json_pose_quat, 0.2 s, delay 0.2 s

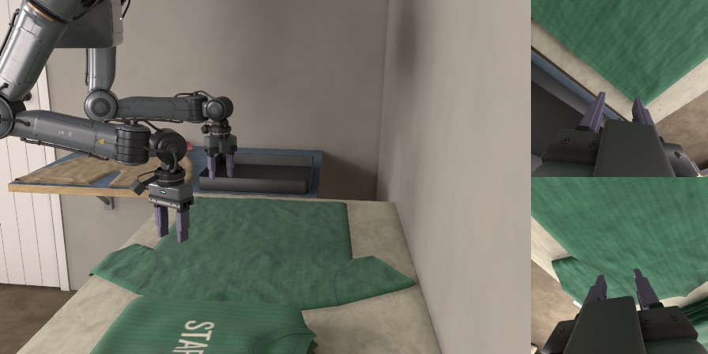R 207 -250 81, 0 0 -100, 76 -65 0, 50. L 353 213 91, 0 0 -100, -95 -30 0, 50. Base. Camera 243 -1421 546, 15 95 -27, 99 -15 0
{"right": {"position": [0.207, -0.250, 0.081], "rotation": [0.001, 0.909, 0.416, 0.002], "gripper": 0.050}, "left": {"position": [0.353, 0.213, 0.091], "rotation": [0.001, -0.805, 0.593, -0.002], "gripper": 0.050}, "base": [0.000, 0.000, 0.000]}

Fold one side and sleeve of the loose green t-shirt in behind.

{"right": {"position": [0.139, -0.253, 0.070], "rotation": [0.000, 0.862, 0.507, 0.001]}, "left": {"position": [0.316, 0.215, 0.075], "rotation": [0.000, -0.706, 0.709, 0.002]}}
